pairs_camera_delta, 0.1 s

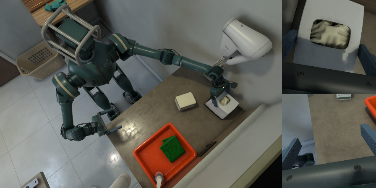R -151 144 882, 82 -30 48, 51 76 -40, 110. L 504 30 934, 47 69 55, -75 64 -17, 110. Base. Camera 1047, -11 -37 -92

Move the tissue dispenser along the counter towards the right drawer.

R: position x=+0 y=+0 z=+0 | L: position x=+2 y=+5 z=+14 rotation rx=-0.2 ry=+0.1 rz=+0.4 | base forward=+0 left=+0 turn_left=+0.0
